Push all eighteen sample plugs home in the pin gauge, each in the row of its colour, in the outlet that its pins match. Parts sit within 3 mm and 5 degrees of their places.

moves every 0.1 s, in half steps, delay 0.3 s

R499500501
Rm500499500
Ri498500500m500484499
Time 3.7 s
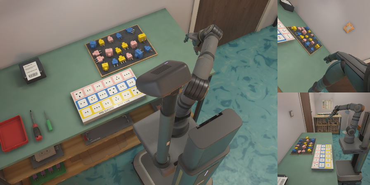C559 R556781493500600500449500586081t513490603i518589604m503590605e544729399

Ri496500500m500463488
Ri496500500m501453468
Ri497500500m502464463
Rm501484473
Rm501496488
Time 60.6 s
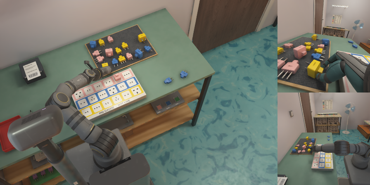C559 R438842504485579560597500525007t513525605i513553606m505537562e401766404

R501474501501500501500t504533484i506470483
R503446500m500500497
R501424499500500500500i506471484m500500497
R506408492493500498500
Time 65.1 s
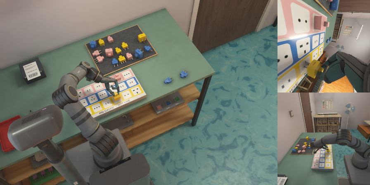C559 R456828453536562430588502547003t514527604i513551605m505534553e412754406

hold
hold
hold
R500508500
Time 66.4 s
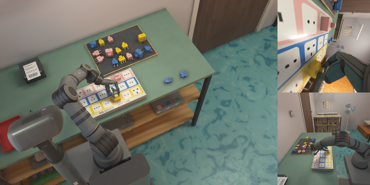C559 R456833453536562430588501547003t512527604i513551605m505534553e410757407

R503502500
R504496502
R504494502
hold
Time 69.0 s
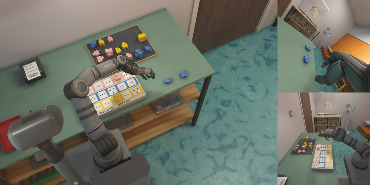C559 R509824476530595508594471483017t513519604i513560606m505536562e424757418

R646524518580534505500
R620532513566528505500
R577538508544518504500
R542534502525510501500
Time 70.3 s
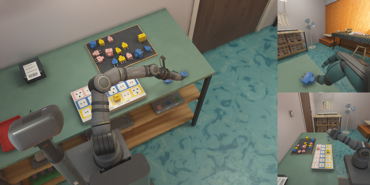C559 R546831484539572558583501444017t513519604i513560606m505536562e444770430

R521550535499502499500
R517552531
R512548519
R504544510
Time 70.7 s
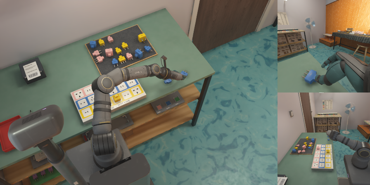C559 R548837488539572558583500444017t513519604i513560606m505536562e447774432

R503534503
R499526501
hold
hold
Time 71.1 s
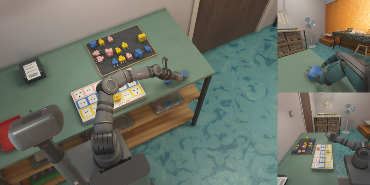C559 R550844491540572557582500443017t513519604i513560606m505536562e451783434

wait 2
R500500500t500505500i500494500
hold
R500502500i500494500
Rt500504500i500494500
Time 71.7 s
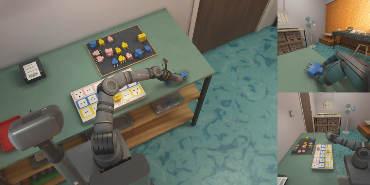C559 R550847491540572557582500443017t513519604i513560606m505536562e451785434

Rt500504500i501494500
Ri501493500
Rt500506498i501491497
R500498500t501518493i503480491m500500498
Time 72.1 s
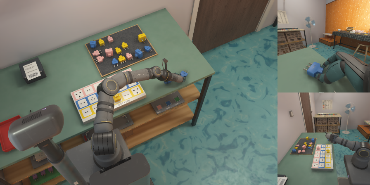C559 R550847491540572557582500443009t513524604i513553606m505536562e451785434

R500488500t503530486i506471483m500500497
R500474500i506473485
R500446500t502522492i504481491m500500497
R499424501t501515495i502487495
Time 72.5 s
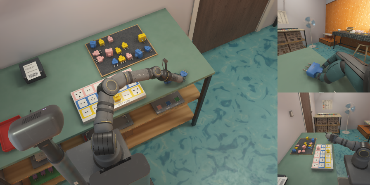C559 R550847491540572557582500443006t513524604i513550606m505537562e451785434

R494406500497500503500m500500497
R486400496494500505500
R457408488480498513500m500500497
R423422481465496524500
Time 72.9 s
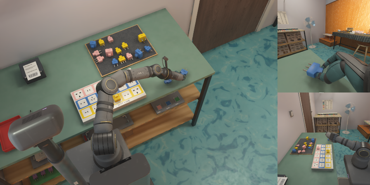C559 R550839491540572557582500443006t513525604i513550605m505537558e450778433

R380440471446492533500t501516495i503484494m500500498
R350452466434488541500t502519494i504481492m500500498
R331460462426480543500t502522492i504478490
R322466462424474542500t503525489i503475487m500501498
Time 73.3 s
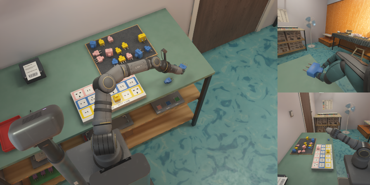C559 R545826490535578551583500444006t513525604i513550605m505537555e448768430

R319468461423468537500t505527488i502472485
R316472461425462533500t506530485i504470482
R316476461426456529500i505470483
R315480460428450525500
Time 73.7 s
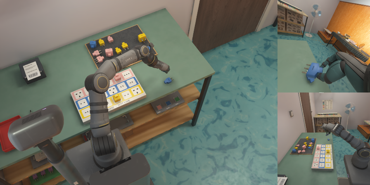C559 R519820483512597521588499452005t511526604i515550606m505537553e442757423

R314486458428444519500
R312490457431438514500
R311494455433434507500
R311498453438430500500
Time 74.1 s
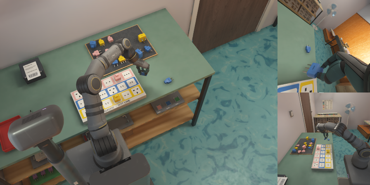C559 R490816476496598482597499474005t512527604i514550605m505538552e435752418

R318504454445430493500
R334516456454432488500
R371534465467446490500
R412552474479464492500t507530486
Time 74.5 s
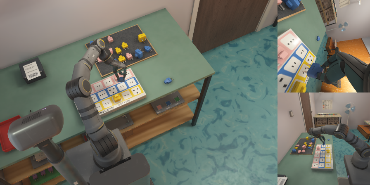C559 R456814466507583444599501515005t512527604i514550605m505538552e421751410

R454554485490482495500t506523490i504476488
R481548493494492497500t505516494i503483493m500500499
Rt502513496i502486495
R500514500
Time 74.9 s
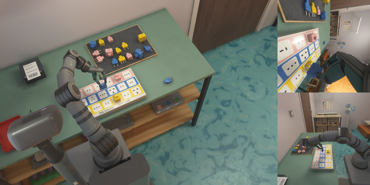C559 R437819461530571436591500542005t513526604i514550605m505538552e412754407

Rm500500501
R501502501501500501500
hold
hold
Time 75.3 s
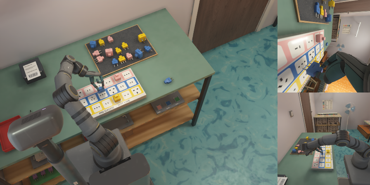C559 R435823460532569435590500544006t516525604i514550605m505538552e411756407

hold
Rm499496501
hold
hold
hold
